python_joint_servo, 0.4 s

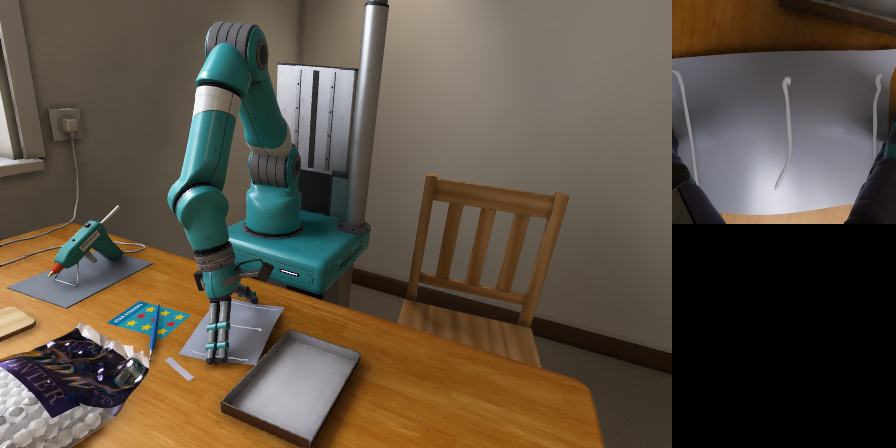R joints -12 35 121 27 34 -45, 375 134 -2, -6 29 -96, 96 27 2, 106, tips 0 -87 106, 10 84 110, -10 86 109. Torso joints 451. Camera 838 482 413, -87 -35 -35, -40 91 8
arm.servo_j([-0.208, 0.602, 2.106, 0.477, 0.601, -0.793])
arm.gripper.move(0.106)
arm.move_thumb(0.000, -0.087, 0.106)
arm.move_index(0.010, 0.084, 0.110)
arm.move_middle(-0.010, 0.086, 0.109)
torso.move(0.451)

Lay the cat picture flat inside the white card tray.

arm.servo_j([-0.206, 0.602, 2.105, 0.473, 0.604, -0.792])
arm.move_thumb(0.000, -0.064, 0.120)
arm.move_index(0.010, 0.070, 0.119)
arm.move_middle(-0.010, 0.074, 0.118)
